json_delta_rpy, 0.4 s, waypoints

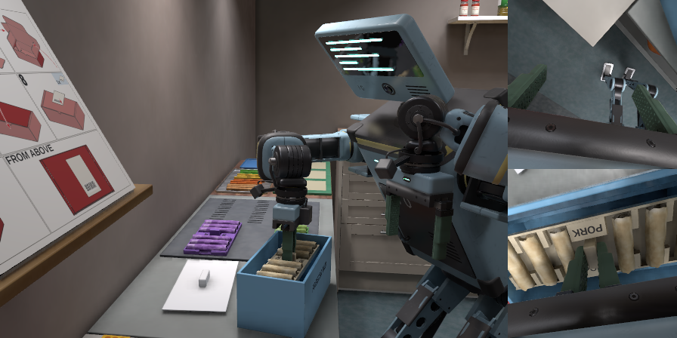R 502 80 112, 3 2 -100, -65 -76 -3, 14. L 401 358 230, 0 0 -100, 0 -100 0, 110. Base. Camera 940 996 519, -35 -91 -21, -93 36 0

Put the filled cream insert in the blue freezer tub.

{"right": {"position": {"x": 0.4, "y": 0.2, "z": -28.9}, "rotation": {"roll": -0.6, "pitch": 0.6, "yaw": 0.0}, "grip": 0.10}, "left": {"position": {"x": -0.3, "y": -0.2, "z": -0.1}}}
